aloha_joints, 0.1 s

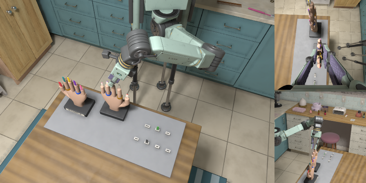R joints -27 103 59 95 57 98 32, 614 -259 236, -16 -39 -91, -92 39 0, 18. Torso joints 618. Camera 1144 -201 919, -57 4 -82, 6 100 1
[-0.476, 1.804, 1.032, 1.662, 0.999, 1.704, 0.555, 0.15, 0.618]

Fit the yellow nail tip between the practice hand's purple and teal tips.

[-0.487, 1.840, 1.008, 1.673, 0.992, 1.718, 0.539, 0.48, 0.619]
